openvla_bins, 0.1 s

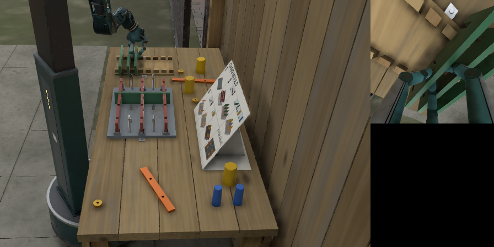R -266 -371 2219, -4 82 58, -98 8 -18, 28, tips 0 -9 152, 30 17 152, -20 12 153. Base. Camera 1054, 5 -81 -58

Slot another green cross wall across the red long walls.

128 127 128 128 128 128 23 128 128 128 128 128 128 128 128 128 128 128 128
